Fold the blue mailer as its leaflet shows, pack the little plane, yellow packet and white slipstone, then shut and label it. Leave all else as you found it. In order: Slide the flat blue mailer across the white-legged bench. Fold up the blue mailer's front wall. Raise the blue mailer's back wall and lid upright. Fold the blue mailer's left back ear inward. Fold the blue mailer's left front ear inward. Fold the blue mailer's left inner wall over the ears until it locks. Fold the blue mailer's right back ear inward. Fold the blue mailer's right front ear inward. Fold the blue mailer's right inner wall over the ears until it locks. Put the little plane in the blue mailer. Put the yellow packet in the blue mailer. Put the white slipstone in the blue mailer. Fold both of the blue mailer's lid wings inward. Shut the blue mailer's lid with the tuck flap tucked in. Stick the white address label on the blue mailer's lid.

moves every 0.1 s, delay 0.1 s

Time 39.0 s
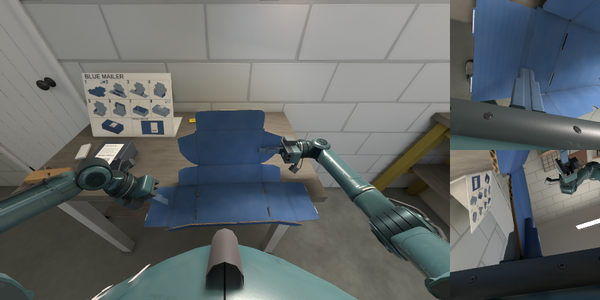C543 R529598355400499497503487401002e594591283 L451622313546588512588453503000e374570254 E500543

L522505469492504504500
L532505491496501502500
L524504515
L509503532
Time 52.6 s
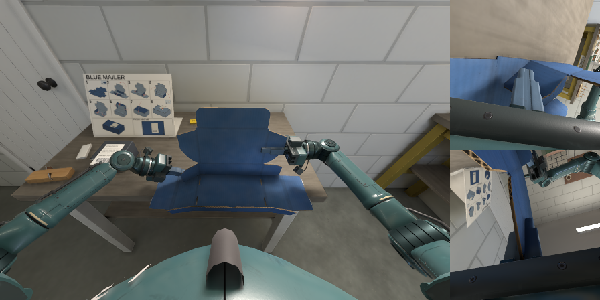C542 R530594351400500501499492400002e601592277 L464624347573562530564424500000e389587266 E500543

R499527498497500496500 L531499492503488520500
L533499500502490522500
L529498511501492518500
L524499517500495512500
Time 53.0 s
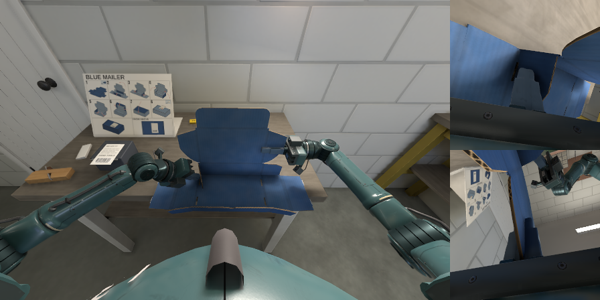C542 R530594351400500501499493400002e601592277 L475623344547577544583444509000e391587270 E500543

L520500522500498506500
L517500522
L510501516
L504501507
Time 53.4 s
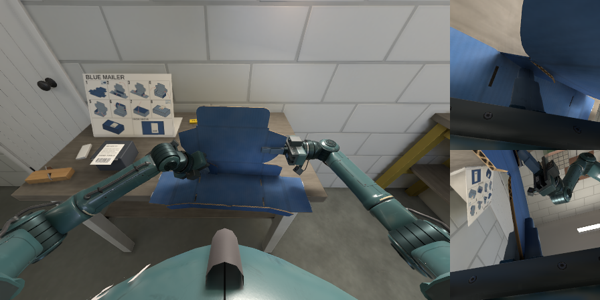C542 R530594351400500502498492400002e601592277 L482622351539580545586451512000e402590280 E500543

L497501495
L490501485
L482502483499501499500
L477502485499503497500
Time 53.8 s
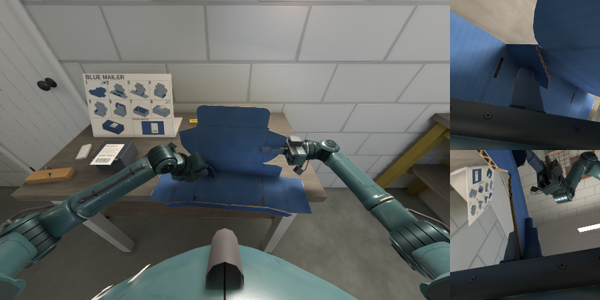C542 R530594351400500503497492400002e601592277 L480622347540580545586451512000e401590279 E500543

L472503490498506495500
L468502493497508493500
L464502486494510496500
L464501476493511500500
